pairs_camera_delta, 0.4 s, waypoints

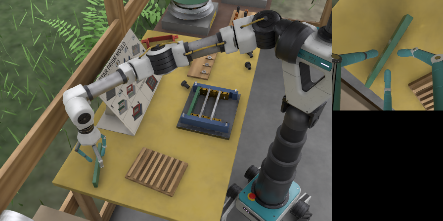R -276 199 1335, 5 67 74, 100 -5 -3, 46, tips 0 -29 200, 26 15 200, -26 15 200. Base. Camera 1166, -4 -67 -74

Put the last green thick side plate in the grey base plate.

position x=+0 y=+14 z=+15 rotation rx=-0.1 ry=-0.1 rz=+0.1 grip=+1 index index_x=+0 index_y=+0 index_z=+0 middle middle_x=+0 middle_y=+0 middle_z=+0 | base forward=+0 left=+0 turn_left=+0.0
